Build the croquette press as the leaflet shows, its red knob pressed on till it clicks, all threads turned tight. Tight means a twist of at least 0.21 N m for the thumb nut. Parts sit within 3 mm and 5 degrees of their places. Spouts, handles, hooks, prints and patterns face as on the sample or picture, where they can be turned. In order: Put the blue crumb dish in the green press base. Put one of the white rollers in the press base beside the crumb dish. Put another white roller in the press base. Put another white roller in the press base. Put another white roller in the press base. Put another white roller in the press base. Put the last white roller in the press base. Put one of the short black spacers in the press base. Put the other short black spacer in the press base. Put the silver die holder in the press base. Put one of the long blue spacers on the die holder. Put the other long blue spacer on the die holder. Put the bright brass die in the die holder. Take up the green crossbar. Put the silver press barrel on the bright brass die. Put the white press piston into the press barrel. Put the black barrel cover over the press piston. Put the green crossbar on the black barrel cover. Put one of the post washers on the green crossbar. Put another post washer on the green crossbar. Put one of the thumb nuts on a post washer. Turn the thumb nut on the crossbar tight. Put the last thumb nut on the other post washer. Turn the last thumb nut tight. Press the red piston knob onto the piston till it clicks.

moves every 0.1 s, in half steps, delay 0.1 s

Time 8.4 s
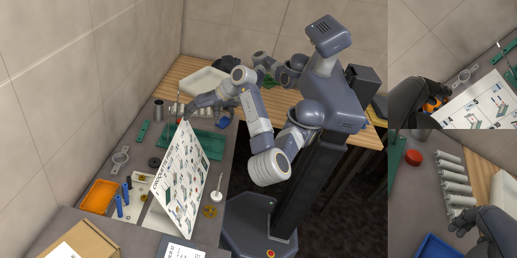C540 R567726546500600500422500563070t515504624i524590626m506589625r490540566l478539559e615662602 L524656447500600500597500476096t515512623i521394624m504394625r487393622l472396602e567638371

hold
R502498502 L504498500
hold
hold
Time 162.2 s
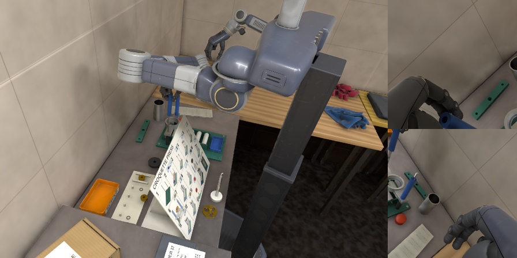C540 R544652577500600500403500478027t515526624i524568626m506568625r490540566l478539560e635615550 L492671495496600504592505460010t515466623i524442625m506441624r490457556l478458551e466601428

L501554496e503526505
L501554496e506528508
L500554497e508528509
L503554497
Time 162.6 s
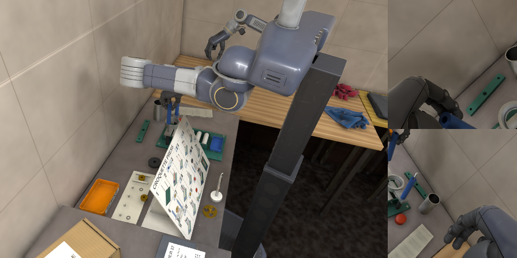C540 R544653577500600500403500478027t515526624i524568626m506568625r490540566l478539560e635615550 L491684495496600504592505460010t515466623i524442625m506441624r490457556l478458551e467607430

L503546497
L501538498
L501528498
L503516497
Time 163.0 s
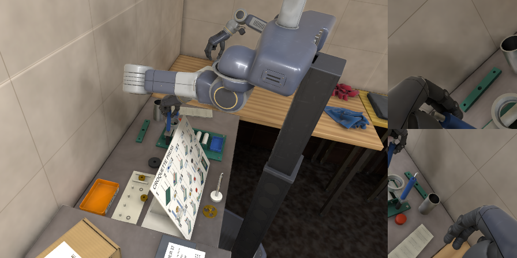C540 R544653577500600500403500478027t515526624i524568626m506568625r490540566l478539560e635615550 L491693495496600504592505460010t514466623i524442625m506441624r490457556l478458551e468613431

L501506496
hold
hold
Lt503481493i497514494m500509496
hold
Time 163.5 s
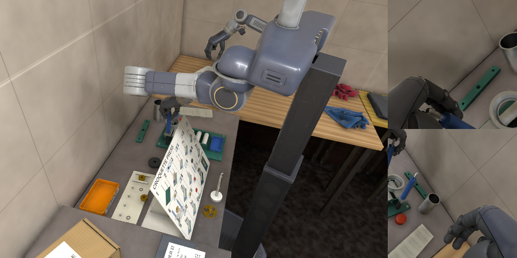C540 R544653577500600500403500478027t515526624i524568626m506568625r490540566l478539560e635615550 L491694495496600504592505460010t514466623i524442625m506441624r490457556l478458551e468614431

hold
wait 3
Rt500501500i500499500m500498500 L501496496t501490497i499507498m500505498
R501496496 Lt501500500i500501500m500501500
Lt500502500i500499500m500499500
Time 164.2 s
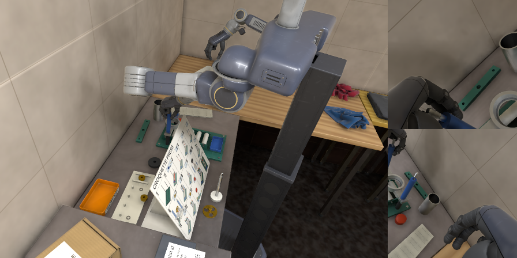C540 R544652577500600500403500478025t515526624i524567626m506567625r490540566l478539560e635615550 L491694495496600504592505460011t514467623i524441626m506440625r490457556l478458551e468614430

R499496492 L501494496t500503500i499498500m500497500
R496494468500496500500 L503476497t500503500i499497500m500496500e497482503
R490492440500492500500 L500454497t500507500i500491499m500492500r500501502l500501501e494468501
R485498415500484500500 L498444493i500490499m500492500r500501504l501502505e491466492
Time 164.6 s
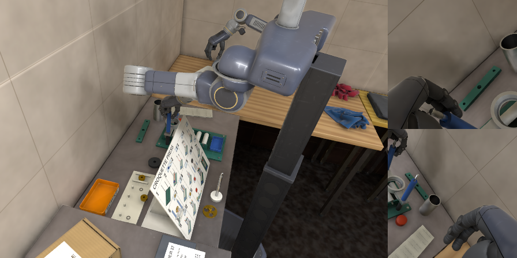C540 R543652573501600500403500475025t515527624i524567626m506566625r490540566l478539560e636615550 L492690495496600504592506460019t514470623i523437626m506436625r490457556l478458551e467610430

R481506401500478500500 L493442484500498500500t501505501i500493500m500495500l500501504e489468483
R481512395500478500500 L478446461498492499500i500498501r500501506l501502504e482466462
R481518395500478500500 L463452438498486499500r500501505l501501504e479466441
R481520395500476500500 L455458426498482499500t500501500i500501500r500501505l501500504e478470424
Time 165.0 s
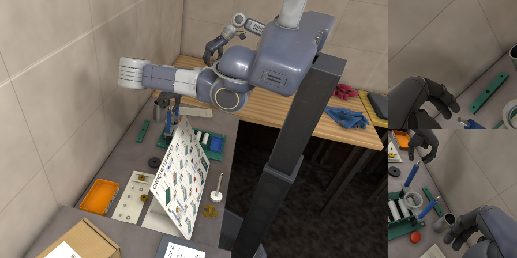C540 R539654549501600500409501459025t515527624i524567626m506566625r490540566l478539560e635617550 L487677487496600503594505465032t515476624i524429626m506430625r490459563l479461557e464603422

R479520397500476500500 L453462422498482499500r500500502e481468416
R482520397500478500500 L452468421497482497500r500500501e488470412
R484520398499478502500 L450474419497482497500e493470405
R484522398499478502500 L451480418500482497500e503470406
